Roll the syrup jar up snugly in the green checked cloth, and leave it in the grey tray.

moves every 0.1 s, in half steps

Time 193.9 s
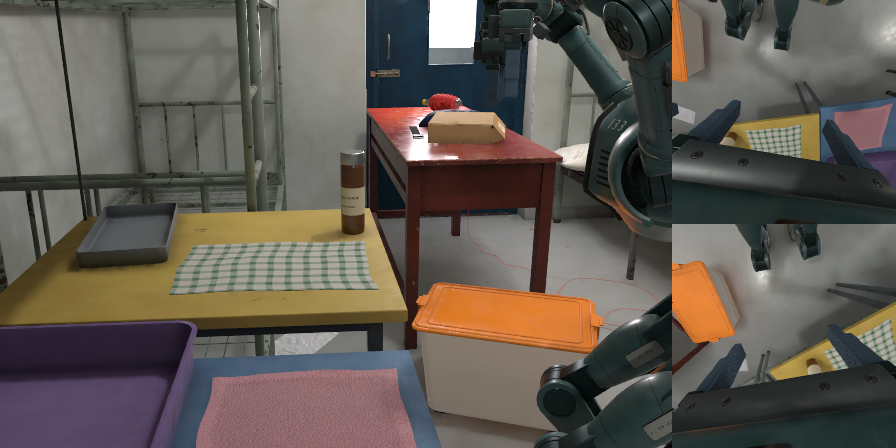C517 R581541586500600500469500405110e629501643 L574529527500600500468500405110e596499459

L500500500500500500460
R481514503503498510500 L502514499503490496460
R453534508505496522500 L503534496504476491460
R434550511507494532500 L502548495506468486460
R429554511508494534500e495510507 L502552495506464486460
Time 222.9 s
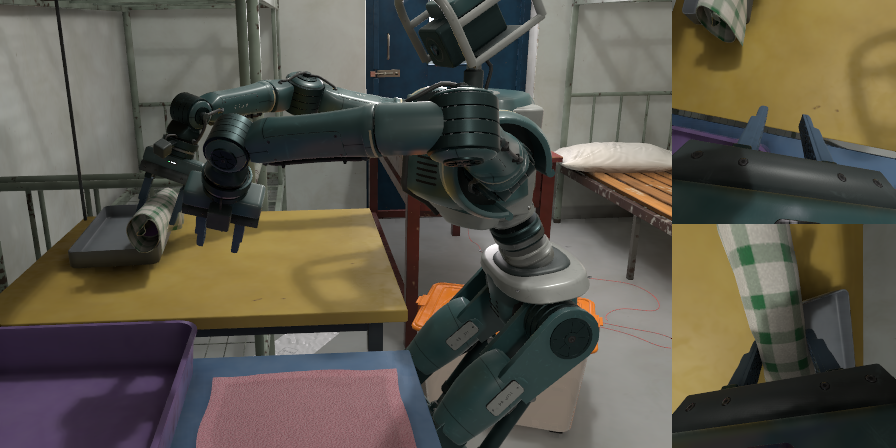C517 R412590553464592484407463494055e481538619 L453582493477582552597524504043e539531446

R436506577499496507500
R436504577499496507500
R436506577501496506500
R436504577501496506500
R436506577499496507500
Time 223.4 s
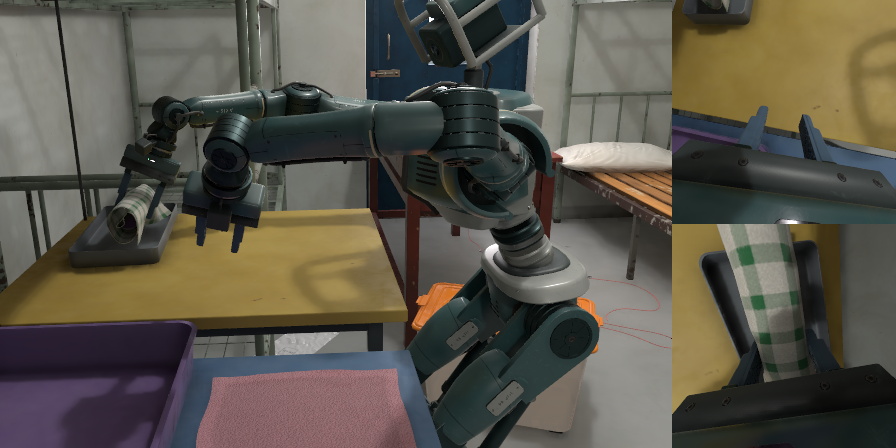C517 R395592574460590482410458491055e480544625 L453582493477582552597524504043e539531446

R440502571499496507500
R463500546
R487498513
hold
hold
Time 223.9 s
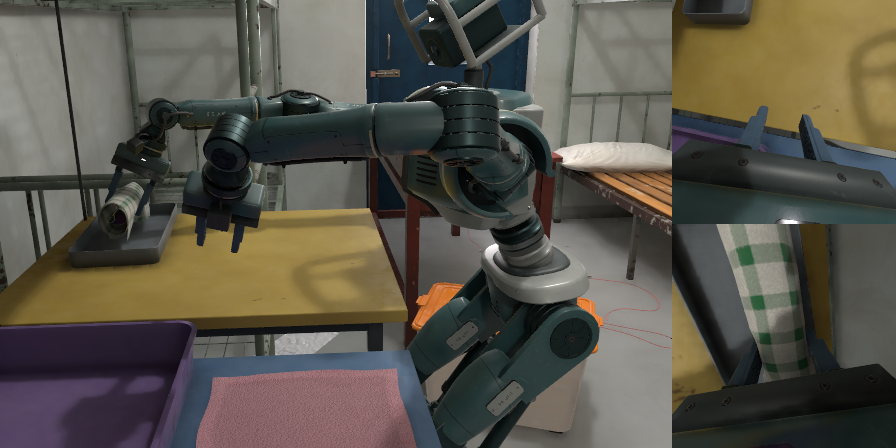C517 R386593583458589481411456490055e479548621 L453582493477582552597524504043e539531446

hold
hold
hold
hold
R503520501
R503542501
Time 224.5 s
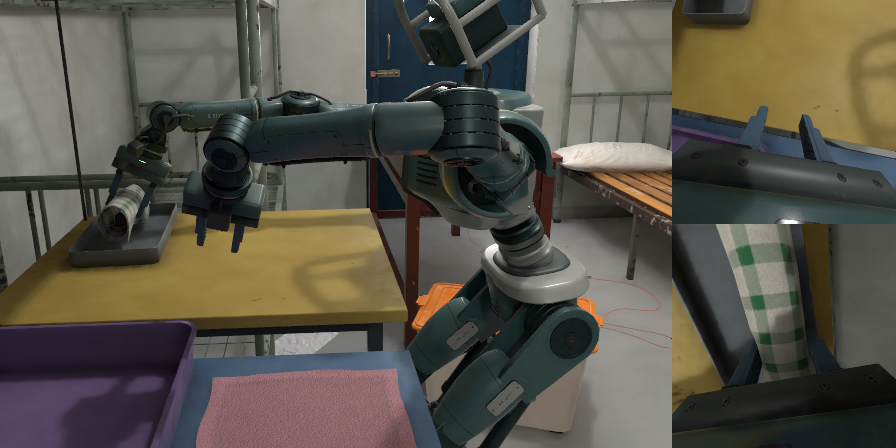C517 R386596584458589481411456490055e479549622 L453582493477582552597524504043e539531446

R510550502
R519538502
R521528503
R519522502
R512512501
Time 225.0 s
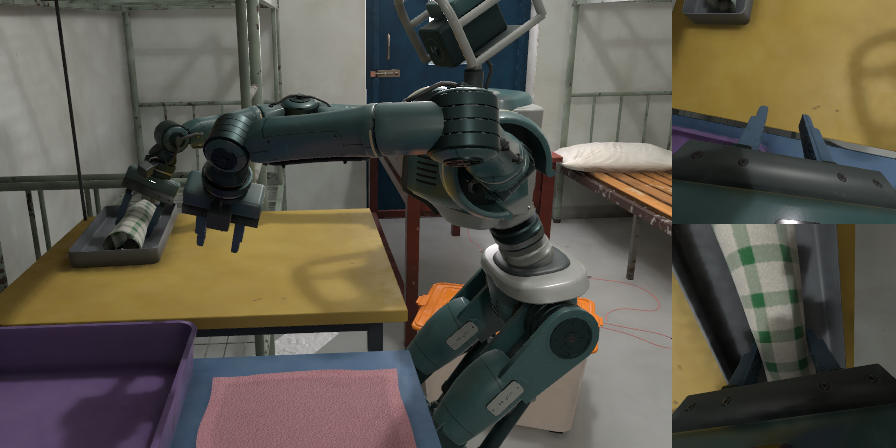C517 R390605584457588481411455490055e479551631 L453582493477582552597524504043e539531446

hold
hold
hold
R500502500500500500510
R500498500500500500513
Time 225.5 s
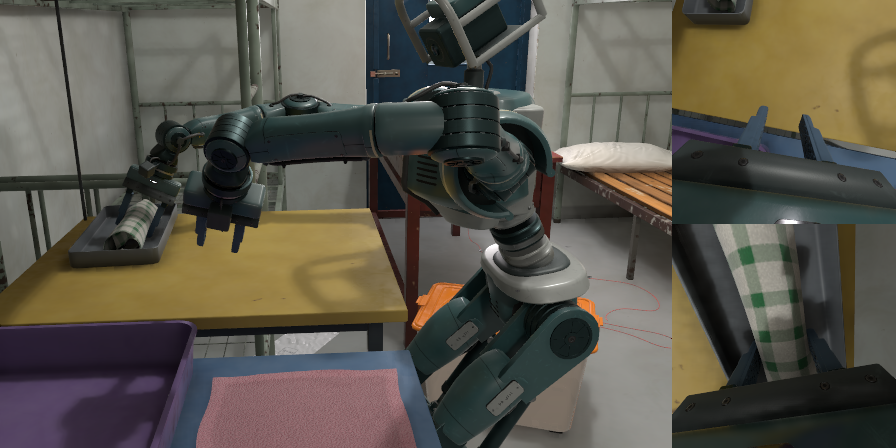C517 R390605584457588481412454490061e479551632 L453582493477582552597524504043e539531446

R503492501
R509488500
R519464502
R530438501
R540424491
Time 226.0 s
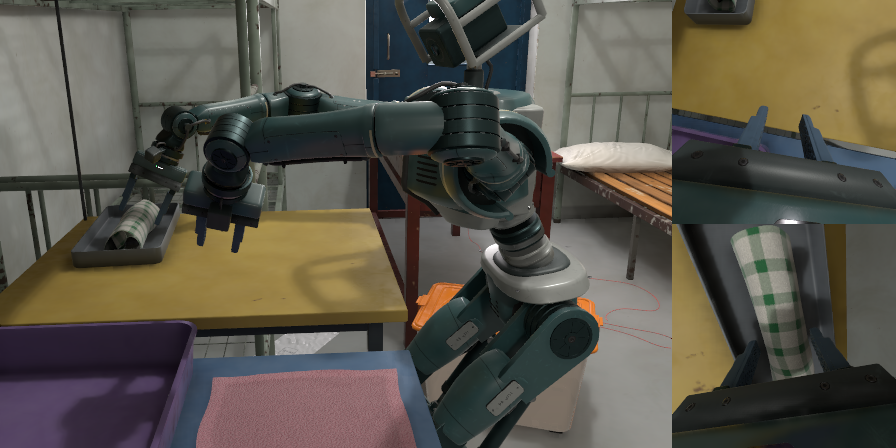C517 R395596584457588481411455490068e480546637 L453582493477582552597524504043e539531446

R548420476e514440520
R553416464e517438507 Le498506496
R552420460
R534452474
R512482489
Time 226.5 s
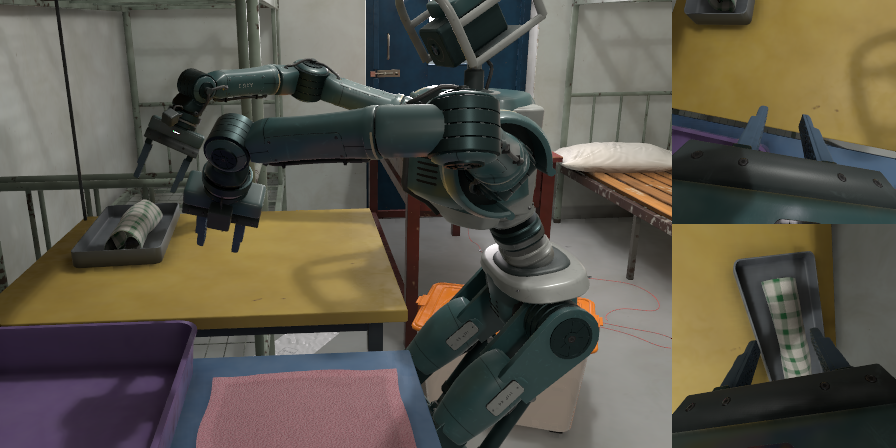C517 R406578576457588482411455489068e484532640 L453582493477582552597524504043e538531446

hold
hold
hold
hold
hold
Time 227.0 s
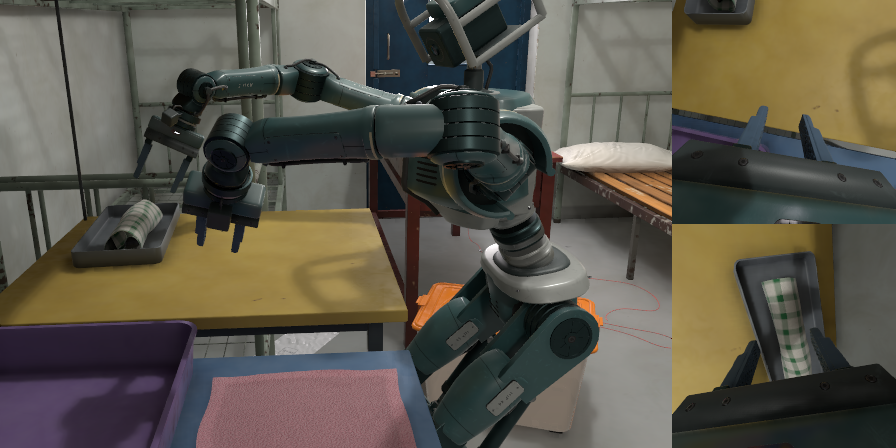C517 R406578576457588481411455489068e484532640 L453582493477582552597524504043e539531446

hold
hold
hold
hold
hold
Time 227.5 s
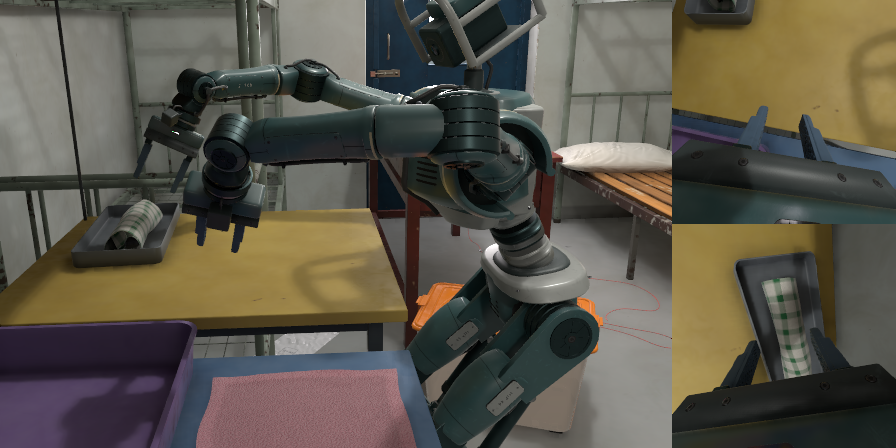C517 R406578576457588481411455489068e484532640 L453582493477582552597524504043e539531446

done
